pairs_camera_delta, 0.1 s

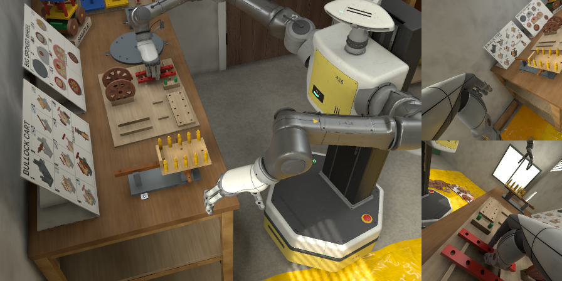R -222 -265 1784, 4 70 72, 30 68 -67, 5, tips 16 35 135, 17 64 136, 7 47 80, -11 43 71. L 62 148 1049, 3 67 74, 100 2 -6, 104, tips 9 10 133, 25 -112 135, 7 -113 135, -11 -113 131. Base. Camera 1174, -3 -67 -74

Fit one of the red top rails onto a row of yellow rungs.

R: position x=+0 y=+0 z=+0 grip=-5 thumb thumb_x=+3 thumb_y=+28 thumb_z=-12 index index_x=+5 index_y=-28 index_z=-13 middle middle_x=+0 middle_y=+0 middle_z=-4 ring ring_x=+0 ring_y=+0 ring_z=-3 | L: position x=+0 y=+0 z=+0 | base forward=+0 left=+0 turn_left=+0.0
